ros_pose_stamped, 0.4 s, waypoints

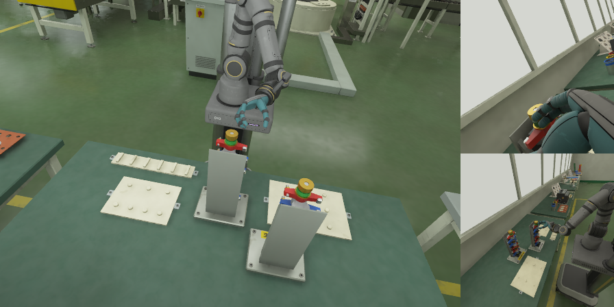R 476 113 327, 91 28 -31, 31 -95 4, 47, tips 13 11 104, 18 69 105, 3 70 105. Base. Camera 1061 101 721, -75 -6 -66, -17 98 10
pose: {position: {x: 0.4760, y: 0.1129, z: 0.3268}, orientation: {x: -0.798, y: -0.139, z: -0.581, w: 0.077}}
gripper: {position: 0.0465}
thumb: {thumb_x: 0.0127, thumb_y: 0.0106, thumb_z: 0.1044}
index: {index_x: 0.0177, index_y: 0.0692, index_z: 0.1054}
middle: {middle_x: 0.0034, middle_y: 0.0702, middle_z: 0.1052}
base: {forward: 0.0000, left: 0.0000, turn_left: 0.000}

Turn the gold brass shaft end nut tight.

pose: {position: {x: 0.4785, y: 0.0594, z: 0.3297}, orientation: {x: -0.902, y: -0.218, z: -0.367, w: 0.065}}
gripper: {position: 0.0457}
thumb: {thumb_x: 0.0127, thumb_y: 0.0104, thumb_z: 0.1044}
index: {index_x: 0.0177, index_y: 0.0685, index_z: 0.1054}
middle: {middle_x: 0.0034, middle_y: 0.0682, middle_z: 0.1052}
base: {forward: 0.0002, left: 0.0002, turn_left: 0.001}
